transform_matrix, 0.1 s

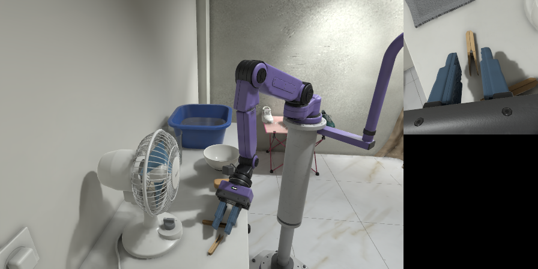R 556 129 36, 78 32 -54, 38 -92 0, 27. Camera 918 534 557, -54 -73 -41, -80 60 -2
matrix: 0.502 0.382 0.776 0.556 0.210 -0.924 0.318 0.129 0.839 0.003 -0.544 0.036; gripper: 0.027

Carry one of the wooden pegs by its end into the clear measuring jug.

matrix: 0.505 0.372 0.779 0.558 0.205 -0.928 0.311 0.130 0.838 0.003 -0.545 0.024; gripper: 0.024
